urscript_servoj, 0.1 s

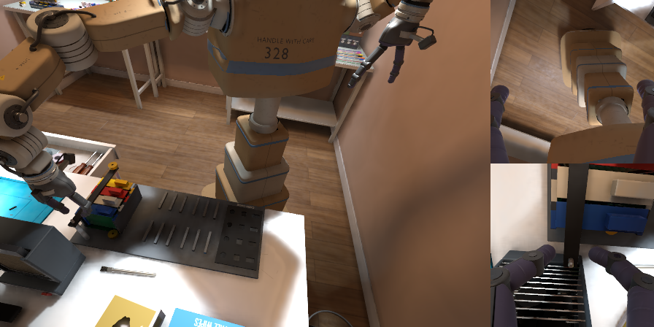R joints 43 80 -58 57 -74 2 3, 243 -675 127, 0 1 -100, 47 88 0, 33, tips 0 -25 146, 0 24 147. L joints 143 20 -103 119 -69 45 -77, 281 144 438, 0 0 -100, 0 -100 0, 126, tips 0 75 146, 0 -74 147. Torso joints 571. Base. Camera 682 -431 689, -61 33 -72, 38 92 11
servoj([0.7472, 1.3988, -1.0037, 0.9891, -1.2854, 0.0367, 0.0462]) # right
rq_move(188) # right
set_thumb([0.000, -0.025, 0.146]) # right
set_index([0.000, 0.024, 0.147]) # right
servoj([2.4935, 0.3448, -1.7999, 2.0828, -1.1956, 0.7890, -1.3507]) # left
rq_move(0) # left
set_thumb([0.000, 0.075, 0.146]) # left
set_index([0.000, -0.074, 0.147]) # left
set_torso([0.571])
set_base([0.000, 0.000, 0.0000])

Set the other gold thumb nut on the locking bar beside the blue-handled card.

servoj([0.7980, 1.4269, -1.0223, 1.0618, -1.3245, 0.0248, -0.2707]) # right
set_thumb([0.000, -0.026, 0.146]) # right
set_index([0.000, 0.025, 0.147]) # right
set_base([0.000, 0.000, 0.0001])
